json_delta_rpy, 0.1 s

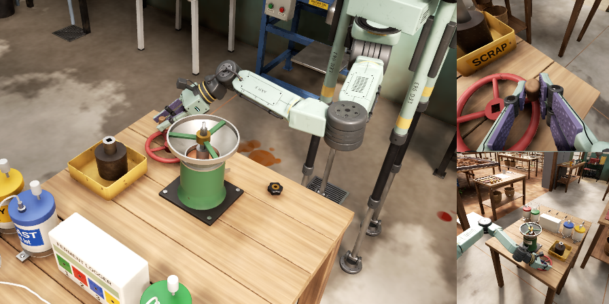R 675 -406 51, 56 -55 -62, -70 -71 0, 19. Base. Camera 1479 342 902, -63 -41 -66, -58 81 6

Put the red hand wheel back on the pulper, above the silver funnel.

{"arm": {"position": {"x": 0.0, "y": -0.1, "z": 6.4}, "rotation": {"roll": 0.3, "pitch": 0.0, "yaw": 0.0}, "grip": 0.01}}
